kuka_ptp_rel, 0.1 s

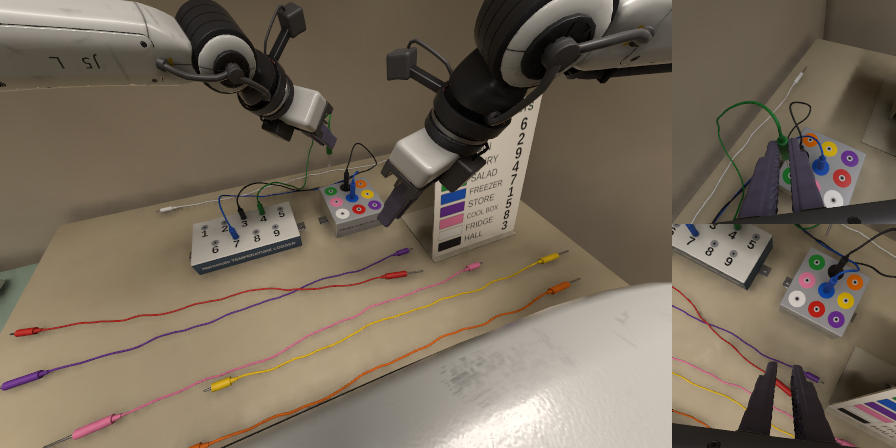R joints 139 60 -117 136 -74 75 51, 358 -201 1021, 25 10 -96, 35 -94 0, 18. L joints 114 8 -107 84 -84 38 28, 562 -154 1056, 42 -56 -71, -80 -60 0, 12. Torso joints 337. Base. Camera 143 -26 1302, 61 -22 -76, -34 -94 0

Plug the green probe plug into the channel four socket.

R: PTP_REL {A1 -0.15, A2 0.08, A3 -0.15, A4 0.16, A5 -0.30, A6 -0.16, A7 0.09}
L: PTP_REL {A1 -0.70, A2 -0.66, A3 -2.14, A4 0.37, A5 -2.09, A6 -2.24, A7 2.22}
L: GRIP(0.0)
SET_torso({t1 1.6})
